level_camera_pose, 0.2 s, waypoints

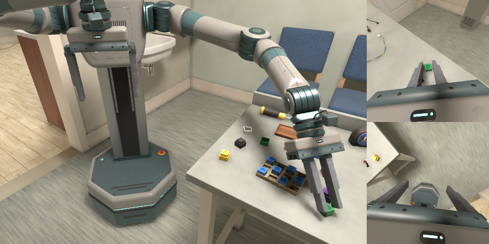R -198 271 573, 0 100 0, -98 0 -18, 128. L 349 466 372, 18 74 -65, -97 1 -26, 30. Camera 498, 0 53 85, 100 0 0
R451568393500600500402500482128 L587617343518574435403501474030

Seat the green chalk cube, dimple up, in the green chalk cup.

L587617343518574435403501474016
